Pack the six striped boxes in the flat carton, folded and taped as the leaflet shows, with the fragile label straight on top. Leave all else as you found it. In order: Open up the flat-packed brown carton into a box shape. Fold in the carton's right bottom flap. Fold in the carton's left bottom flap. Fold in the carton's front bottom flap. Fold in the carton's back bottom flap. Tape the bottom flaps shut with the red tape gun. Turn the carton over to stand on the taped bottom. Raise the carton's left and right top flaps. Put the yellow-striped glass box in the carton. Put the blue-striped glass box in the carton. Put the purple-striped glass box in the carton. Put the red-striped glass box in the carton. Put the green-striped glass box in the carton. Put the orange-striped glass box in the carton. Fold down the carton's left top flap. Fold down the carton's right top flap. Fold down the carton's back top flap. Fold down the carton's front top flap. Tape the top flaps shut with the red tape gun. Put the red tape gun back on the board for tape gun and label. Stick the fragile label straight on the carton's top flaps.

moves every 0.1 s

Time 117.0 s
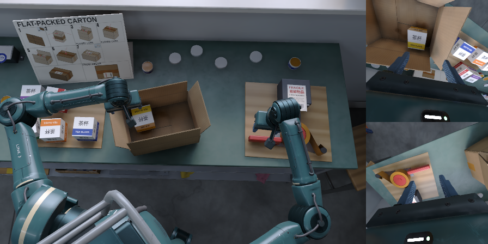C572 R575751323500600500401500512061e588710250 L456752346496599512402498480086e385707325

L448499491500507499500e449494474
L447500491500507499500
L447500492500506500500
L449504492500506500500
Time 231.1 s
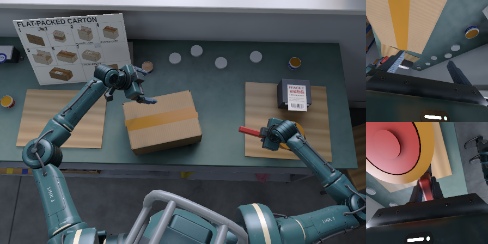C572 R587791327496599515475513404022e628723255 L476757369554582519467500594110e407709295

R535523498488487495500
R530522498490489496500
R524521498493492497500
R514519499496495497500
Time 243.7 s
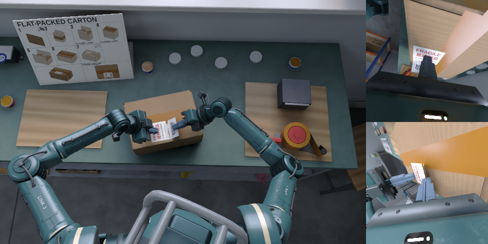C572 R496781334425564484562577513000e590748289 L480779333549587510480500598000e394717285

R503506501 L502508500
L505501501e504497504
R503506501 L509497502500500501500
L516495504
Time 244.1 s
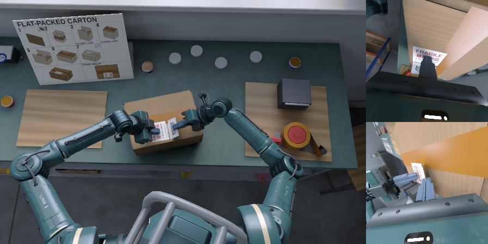C572 R496781334424563484561578513000e590749288 L483780333549587510480500598000e396716286

L519495504
L518500504
L514505504
L509507502
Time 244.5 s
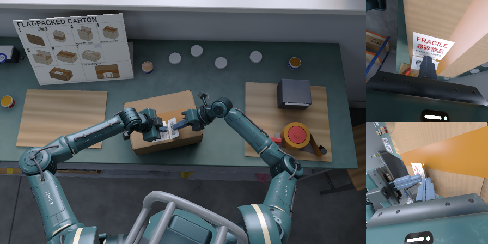C572 R496781334424562484561578513000e590749288 L490780335549587510480500598000e401717290

L504506501
L501504501
hold
hold
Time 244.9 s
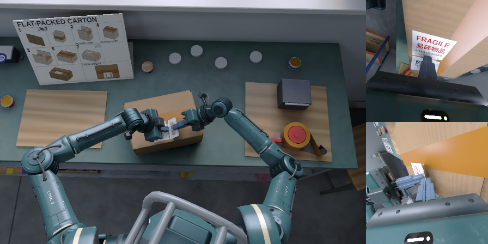C572 R496781334424563484561578513000e590749288 L491781335549587510480500598000e402718290

R503506501500500498516
hold
R502504501501500498500
hold
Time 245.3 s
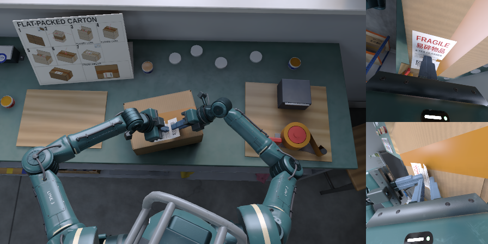C572 R496781334424563484561578513015e590749288 L491781335549587510480500598000e402718291

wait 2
R505505502
R508504502
R513504503
R519503504
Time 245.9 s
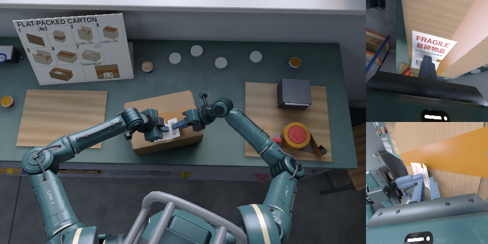C572 R498781334424563484561578514015e591749288 L491781335549587510480500598000e402718291

R525500505
R530495507
R533487507
R536479508
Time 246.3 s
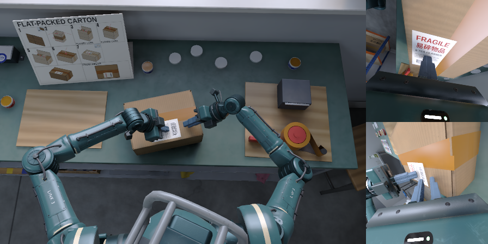C572 R510778337425564485563577513016e597746286 L491781335549587510480500598000e402718291

R539474508 L501503500
R540472508 L501501500
R538471508 L503498501
R535471507e516480498 L507494502
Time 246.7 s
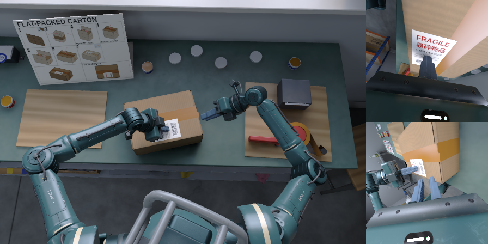C572 R526767340425564485563577513016e605739284 L492781335549587510480500598000e402717291

R529473505 L512492503
R520480503 L518494504
R511489502 L520500504
R505496502 L516506504
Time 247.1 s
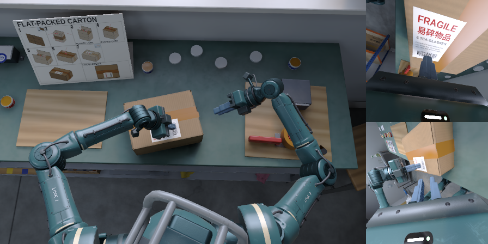C572 R535758342425564484563577513016e609733284 L498778337549587510480500598000e408717294

L511509502
R500500500 L505508501
L502505500
hold
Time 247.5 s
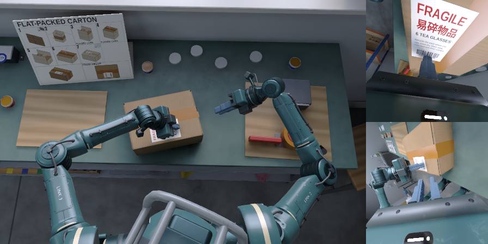C572 R536757342425564484563577513016e609733284 L501781337549587510480500598000e411719295

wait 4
R500501501 L500503500500500500500
hold
hold
hold
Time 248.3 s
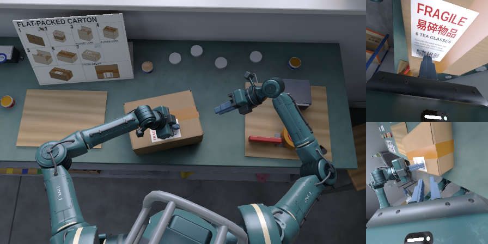C572 R536758342425564484563577513016e609733284 L501781337549587510480500598000e411719295

R500500500500500500540 L498496499500500500540
R500500500500500500540 L494489499500500500540e493491499
R500500500500500500540 L487477498500500500540e486484497
R500500500500500500535 L479470496500500500540
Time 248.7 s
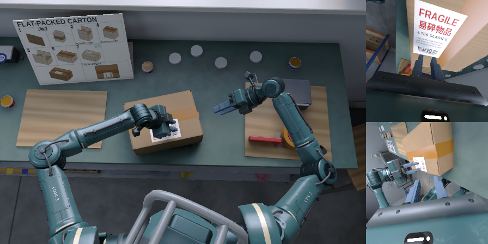C572 R536758342425564484563577513038e609733284 L497774336549587510480500598025e407715294

L470468494500500500540
L463471492
L458473491
L456475491
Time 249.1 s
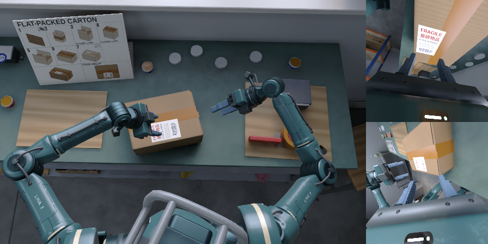C572 R536758343425564484563577513060e609733284 L481762333549587511480499598060e394709287

L456476491e468488473
L457477491499500500500e472487473
L459477492e474490472
L463480492e478491474
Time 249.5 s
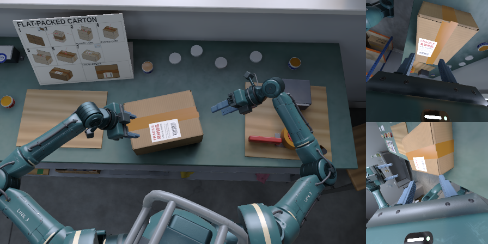C572 R536758342425564484563577513060e609733284 L463752329549587511479500598060e381704275

L471485494
L482491496
L492496499
hold
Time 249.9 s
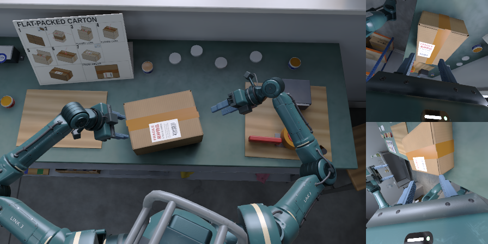C572 R536758342425564484563577513060e609734284 L456748328549587510480500598060e377702268

L500500500
hold
hold
hold
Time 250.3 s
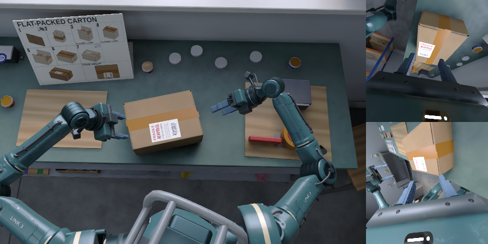C572 R536758342425564484563577513060e609734284 L456748328548587510480500598060e377702268

hold
hold
hold
hold
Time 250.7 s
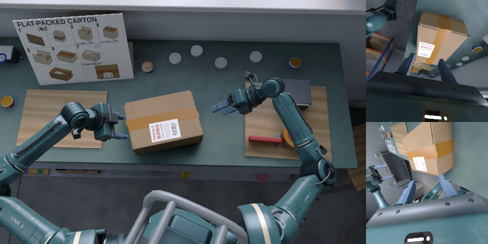C572 R536758342425564484563577513060e609734284 L456748328548587510480500598060e377702268

done
